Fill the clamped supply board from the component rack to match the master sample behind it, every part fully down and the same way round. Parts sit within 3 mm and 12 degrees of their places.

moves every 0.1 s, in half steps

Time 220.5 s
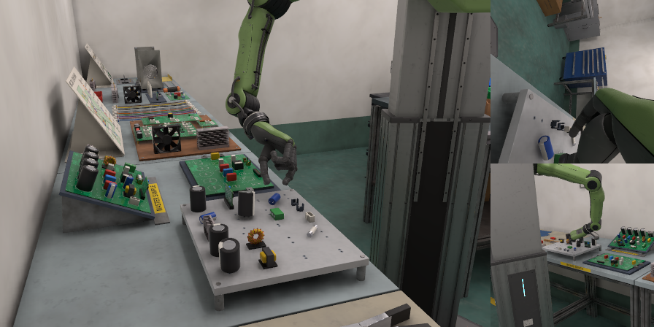C519 R519591486484570431596493471015t515526624i515568625m506543574r490540566e519492551

hold
R502508499501504502500
R502516499505510504500
R503522500508514504500
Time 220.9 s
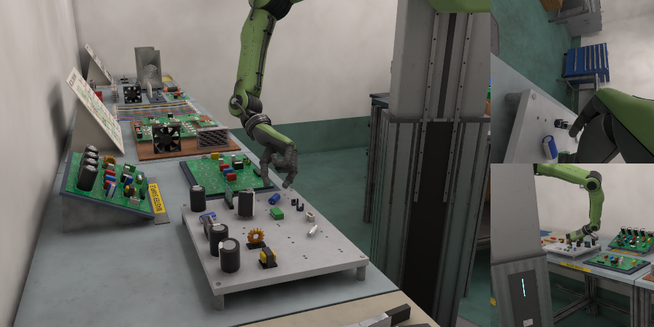C519 R519593486480572433594496467015t515526624i515568625m506543574r490540566e520493552

R504524499509516506500
R503520498506514505500
R502514499504508502500
R500506500503504500500
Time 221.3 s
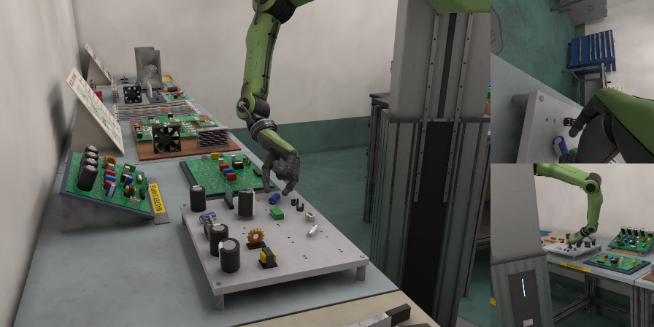C519 R519597486473574438591499459015t515526624i515568625m506543574r490540566e522495554

hold
hold
hold
R501500502498500501500
R501504502497502502500
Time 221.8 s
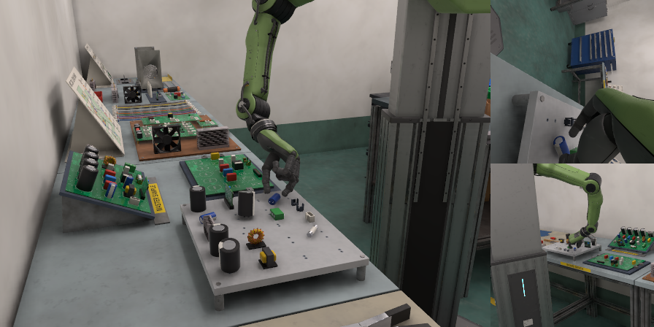C519 R519597486473574438591500459015t515526624i515568625m506543574r490540566e522496554

R501508502494504505500
R501510502495504506500
R501510502495502506500
R501510502494502505500
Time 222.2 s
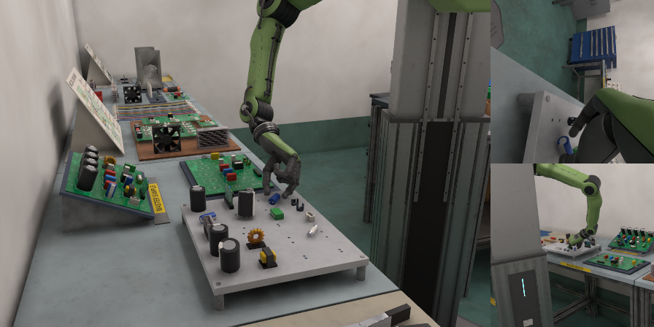C519 R519599487468570436590502457015t515526624i515568625m506543574r490540566e525499556

R500508500495502504500
R500506500
R500504500498500501500
hold
